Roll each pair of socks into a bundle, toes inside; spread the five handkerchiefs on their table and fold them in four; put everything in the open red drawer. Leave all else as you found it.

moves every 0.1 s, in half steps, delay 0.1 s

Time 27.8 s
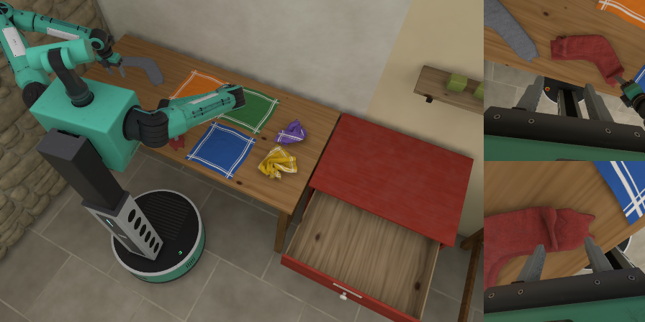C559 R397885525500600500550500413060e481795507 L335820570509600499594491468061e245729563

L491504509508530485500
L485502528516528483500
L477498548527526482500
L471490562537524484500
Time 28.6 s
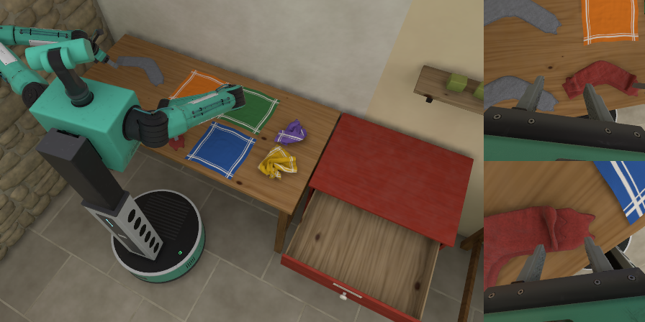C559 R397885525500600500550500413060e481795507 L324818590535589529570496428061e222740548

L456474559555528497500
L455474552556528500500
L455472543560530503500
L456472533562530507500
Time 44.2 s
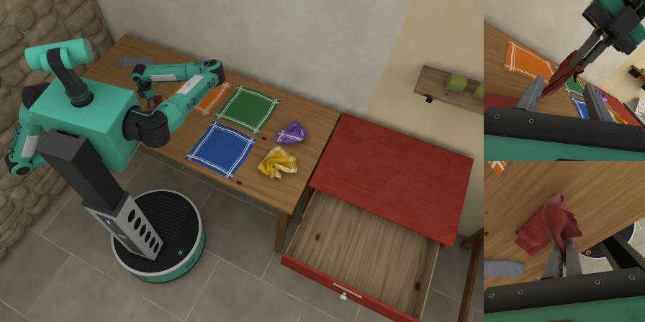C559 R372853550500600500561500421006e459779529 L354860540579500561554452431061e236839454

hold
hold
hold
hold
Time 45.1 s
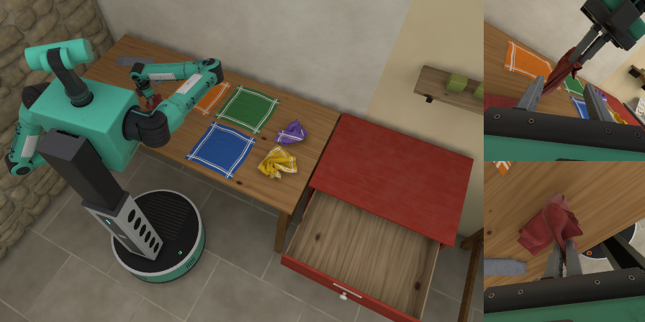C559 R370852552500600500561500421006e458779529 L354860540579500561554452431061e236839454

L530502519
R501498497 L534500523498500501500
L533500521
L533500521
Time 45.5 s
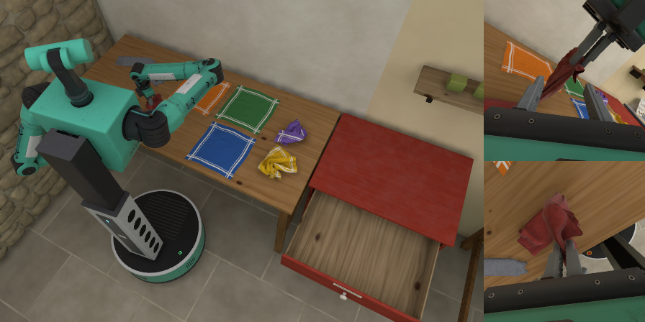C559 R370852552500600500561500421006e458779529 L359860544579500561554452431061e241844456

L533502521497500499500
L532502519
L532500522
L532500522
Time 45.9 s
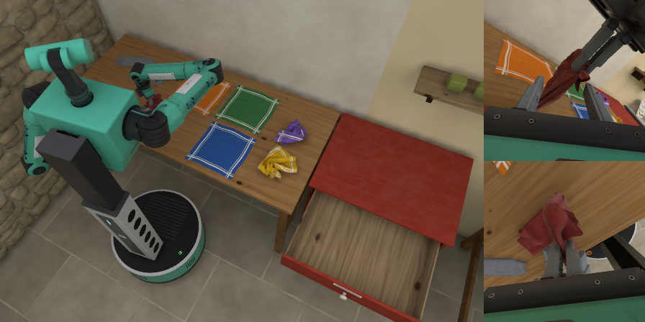C559 R370852552500600500561500421006e458779529 L366861549579501561554450432061e249849459

L533500521498500501500
L533502521
L530502519
L517500511
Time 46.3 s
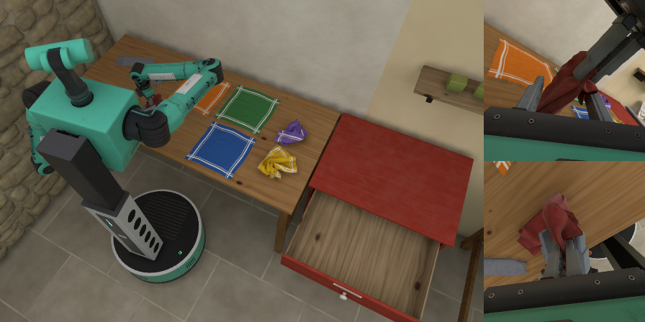C559 R370852552500600500561500421006e458779529 L373862554579502561554450432061e257854463

hold
hold
hold
L501498497
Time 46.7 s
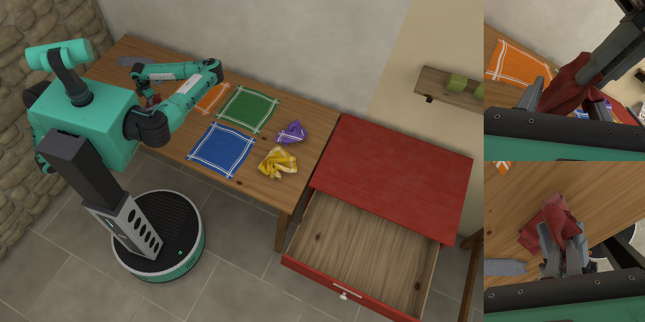C559 R370852552500600500561500421006e458779529 L375862556579502561554450432061e259855465

hold
L501498497
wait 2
L504498498500500500484
L505500502500500500470
L505500502
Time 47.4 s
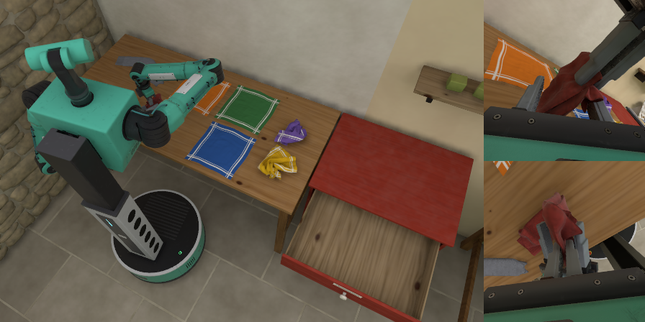C559 R370852552500600500561500421006e458779529 L376862556579502561554450432061e259855464

L505498502500500500460
L504498500500500500460
L503498501500500500460
L502498499500500500475
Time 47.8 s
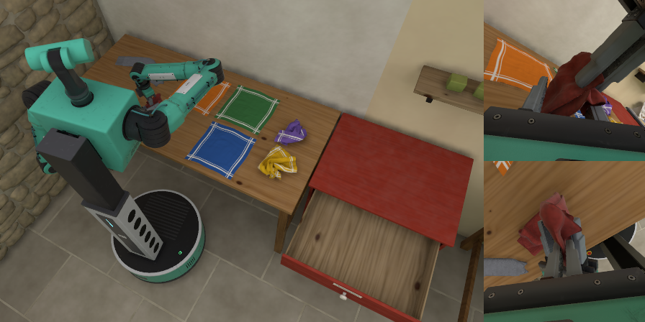C559 R370852552500600500561500421006e458779529 L377862556579502561554450432040e261856465

L501498497500500500479
hold
L498502501
hold
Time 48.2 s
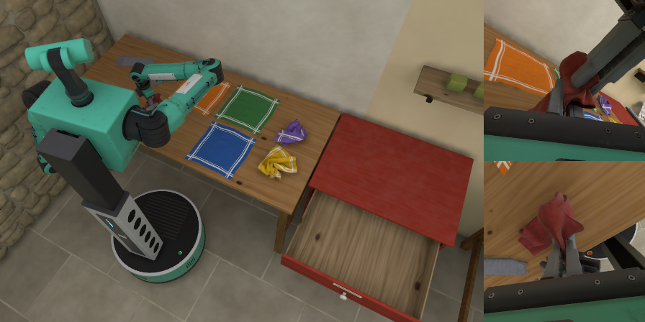C559 R370852552500600501561501421006e458779529 L377862556579502561554450432005e261856465

hold
hold
R502496495498500501514
hold
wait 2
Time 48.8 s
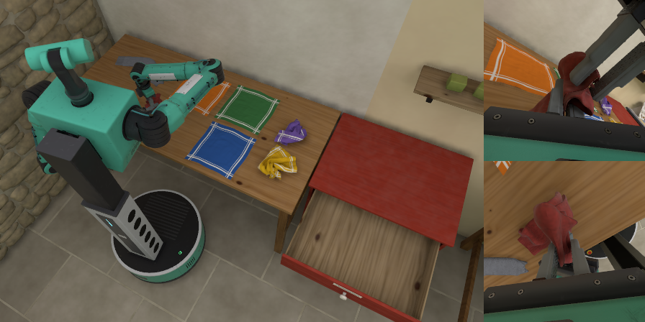C559 R370852552499600500561501421020e459779529 L377862557579502561554450432005e261856465

hold
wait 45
R501498497502500499520
hold
R501498497500500500500
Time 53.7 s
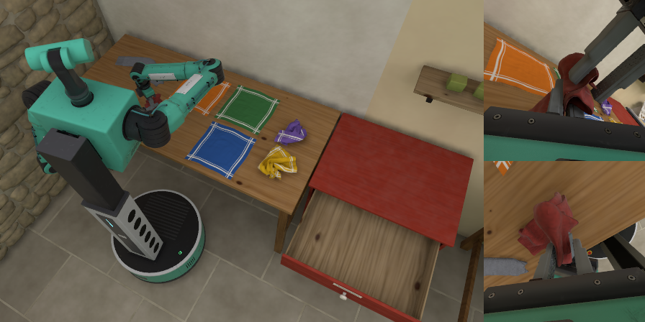C559 R370852552500600500561501421037e459779529 L377862557579502561554450432005e261856465

hold
R502488499500500500510
R506470499
R513454498500500500510
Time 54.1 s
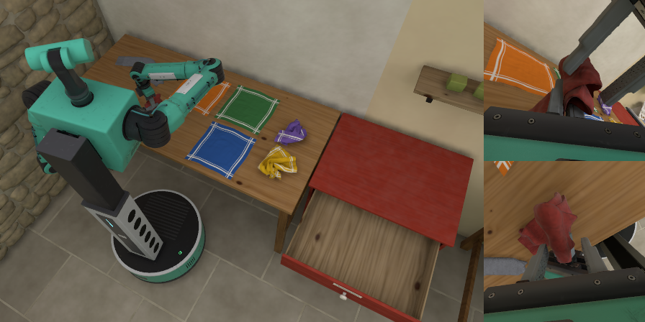C559 R370851552500600500561500421050e459778529 L377862557579502561554450432005e261856465

R519448497e520462494
R525458496500500500506
R530474498
R537488497500500500506
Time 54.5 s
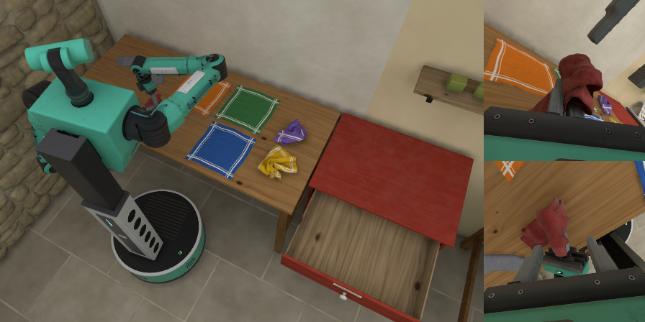C559 R375841552499600500561501421066e463771528 L377862557579502561554450432005e261856465

R544492493
R554492491500500500506
R562494489
R567496486500500500506
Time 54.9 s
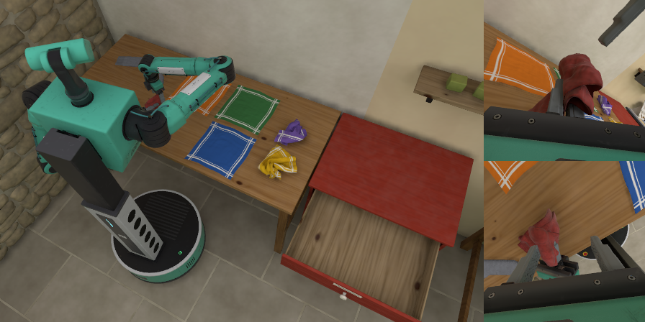C559 R386839551499600500561501421078e471770522 L377862557579502561554450432005e261856465

R574496487
R580496486500500500506
R587496485
R570498487
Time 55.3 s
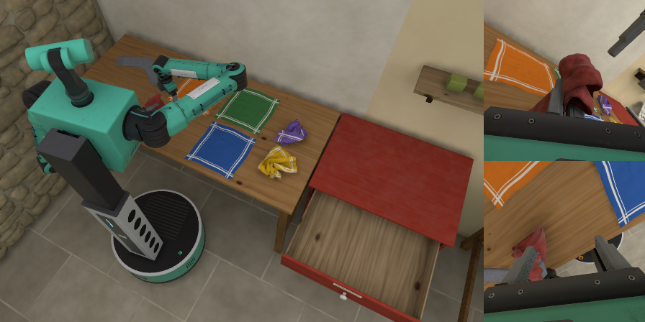C559 R403839548499600500561501421090e484768511 L377862557579502561554450432005e261856465

R532498493
R505498497
hold
hold
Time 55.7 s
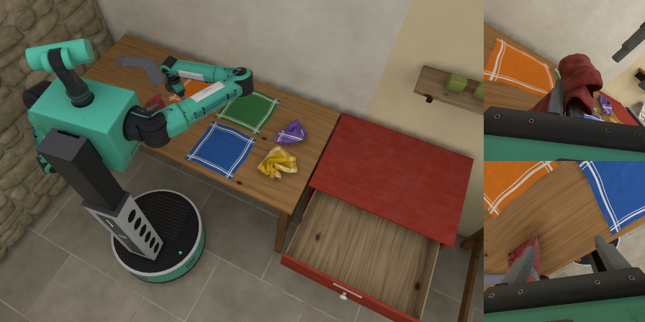C559 R410839547499600500561501421090e491768504 L377862557579502561554450432005e261856465

hold
hold
R497498499
hold
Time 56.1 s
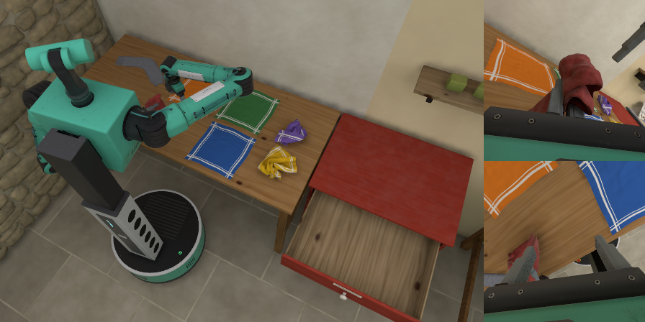C559 R410839547499600500561501421090e491768504 L377862557579502561554450432005e261856465

hold
hold
L499498498501500497500
L499498498496500493500
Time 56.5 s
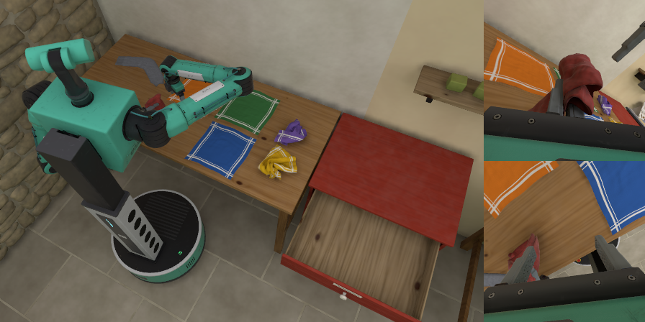C559 R409839547499600500561501421090e491768504 L377862557579502561554450432005e261856465

L499498498471500474500
L499498498443500455500
L499500498430500446500
L499500498429502444500
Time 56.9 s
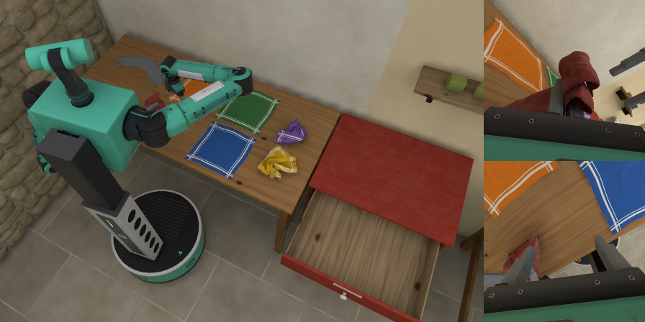C559 R409839547499600500561501421090e491768504 L377862557579501561542427446005e261856465

L499498498429502444500
L498498501428502443500
L497498499428502443500
L499500498429502444500
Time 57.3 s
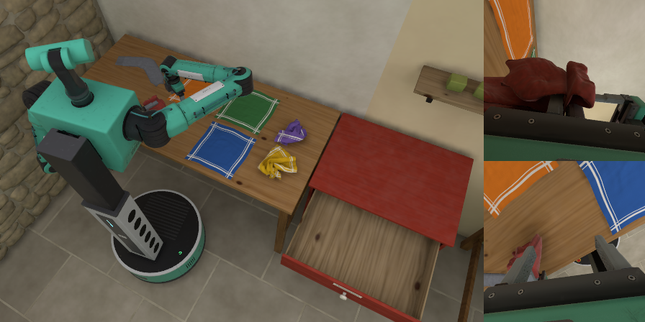C559 R409839547499600500561501421090e491768504 L377862557579501561504400496005e260856466

L499498498429500444500
L499498498429500444500
R498498496 L499498498429500444500
L499498498431502443500
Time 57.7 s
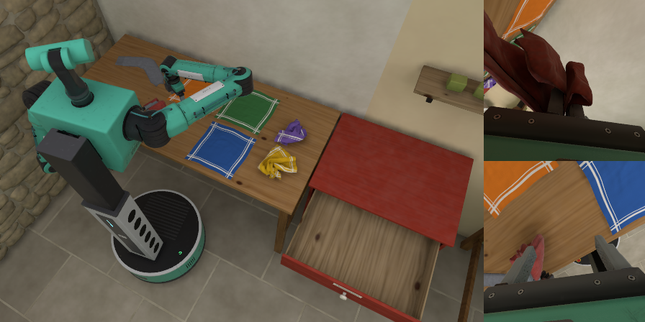C559 R409839547499600500561501421090e491768504 L377862557579501561460425553005e260856466

L499500498437502451500e488500520
L496502502445500458500e544508446
L498498496447500458500
L500500496441500454500e523502475
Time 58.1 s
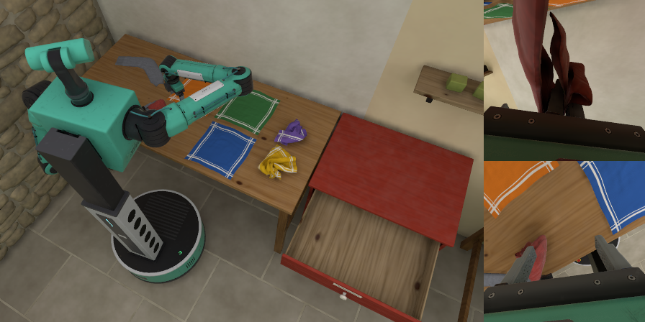C559 R409839547499600500561501421090e491768504 L377862557579500561441475577005e262856464

L497500499434500446500e514500488
L498500501428500443500e504500500
L497500499428502443500e489500514
L499498498428502443500
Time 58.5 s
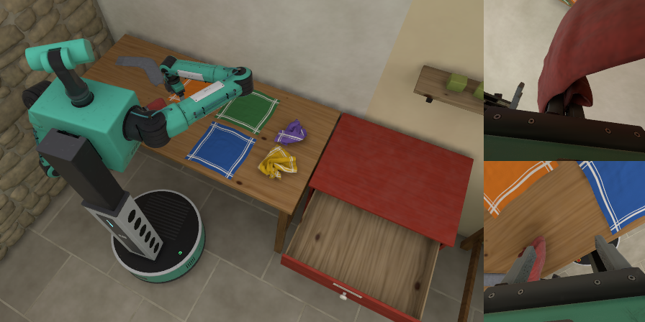C559 R409839547499600500561501421090e491768504 L377862557579500561444538573005e265856461

L499500498428500443500
L499498498429500444500
L498498496429502444500
L499498498429502444500
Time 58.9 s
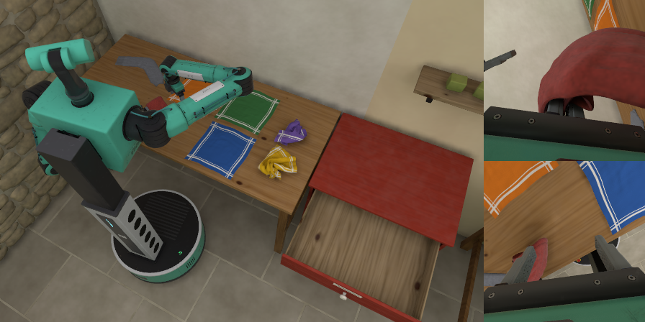C559 R409839547499600500561501421090e491768504 L377862557579500561472589536005e263856463

L499500498428500443500
L499500498426500443500
L499500498429502444500
L499500498429502444500
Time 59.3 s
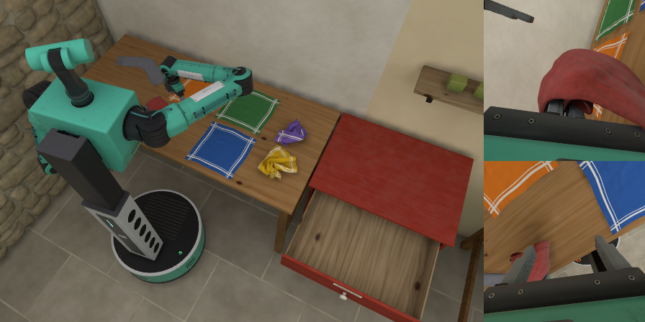C559 R409839547499600500561501421090e491768504 L377862557579500562509599489005e262856464

L499500498428500443500
L499498498429500444500
L498498496436502450500
L498498496462502470500
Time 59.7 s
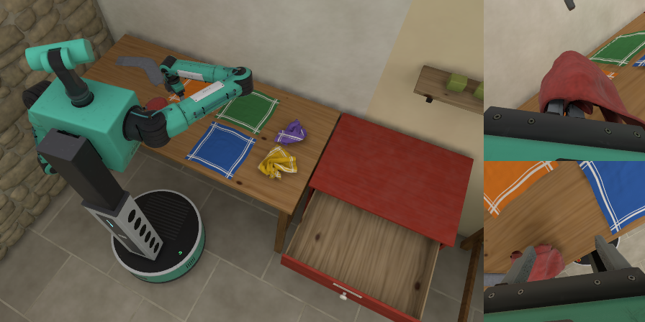C559 R409839547499600500561501421090e491768504 L377862557579500562549561438005e262856465

L499498498488500490500
hold
L499498498500500500500
hold
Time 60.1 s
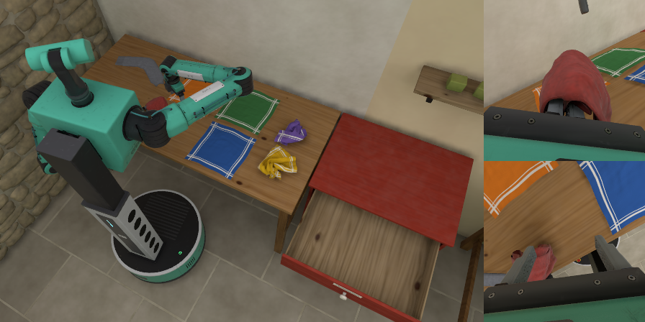C559 R409839547499600500561501421090e491768504 L377862557579500562554550432005e261856465

hold
hold
hold
hold
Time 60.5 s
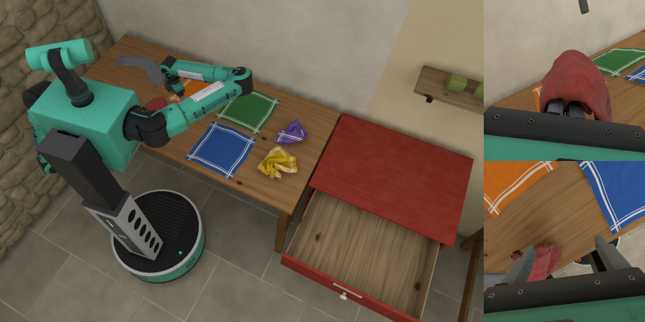C559 R409839547499600500561501421090e491768504 L377862557579500562553550432005e261856465

hold
hold
hold
hold
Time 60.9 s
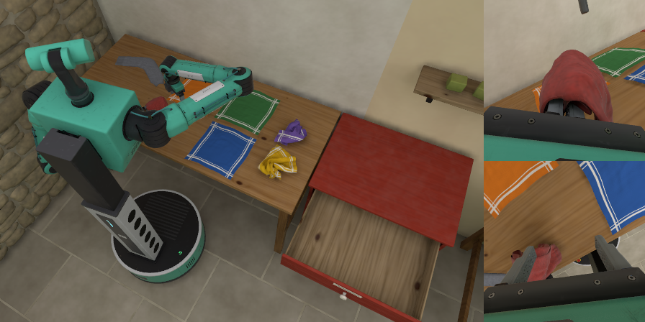C559 R409839547499600500561501421090e491768504 L377862557579500562553550432005e261856465

hold
hold
hold
hold
hold
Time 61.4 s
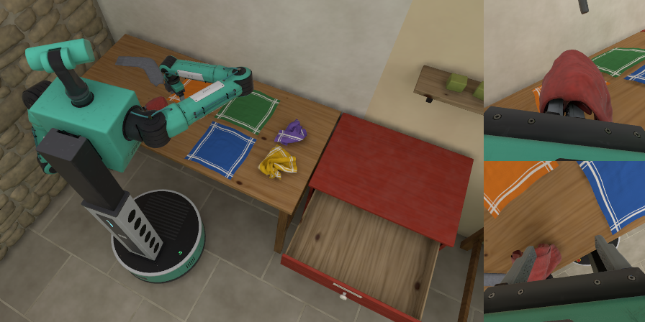C559 R409839547499600500561501421090e491768504 L377862557579500562553550432005e261856465

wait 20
R499500498 L499500498
Re497492504 Le504496500
Re496488505 Le506488499
Re497490504 Le507484496
Re496492502 L499500498e509480495
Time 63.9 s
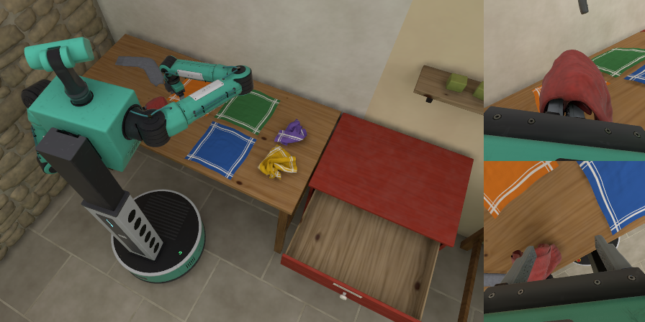C559 R409839547499600500561501421090e490766504 L377862557579500562553550432005e262855465

Re496490502 Le511476495
Re495488503 Le512470496
Re495486503 Le513468495
Re495484503 Le515466494
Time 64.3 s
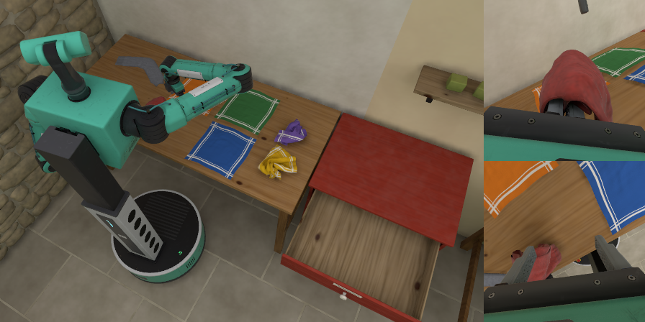C559 R409839547499600500561501421090e490764505 L377862557579500562553550432005e264849463

Re493484504 L500502500e516464496
Re493482504 Le517462498
Re493482504 Le517462498
R498500496e493482504 Le517462498
